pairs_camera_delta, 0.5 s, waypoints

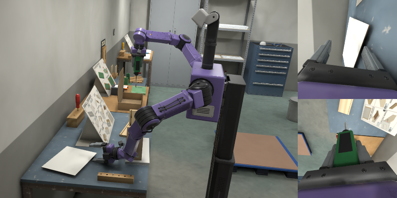R -81 -230 1931, -13 84 53, -97 2 -26, 46. L -305 295 1584, -95 2 31, 11 95 28, 82. Base. Camera 878, 7 -94 -33

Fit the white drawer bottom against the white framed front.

R: position x=+1 y=-1 z=-1 grip=-10 | L: position x=-18 y=+0 z=+5 rotation rx=+0.0 ry=+0.0 rz=-0.2 | base forward=+0 left=+0 turn_left=+0.0
